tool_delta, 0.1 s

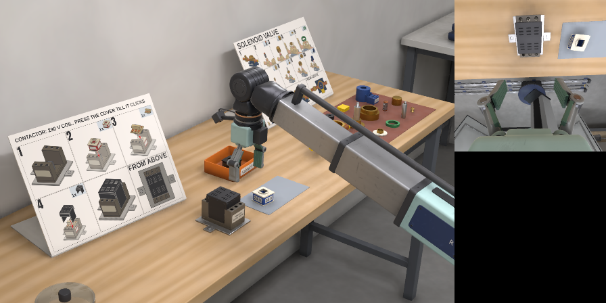R 62 838 1641, 0 100 0, 61 0 79, 86. Base. Camera 1003, 1 43 90, 100 -2 0

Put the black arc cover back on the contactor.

done
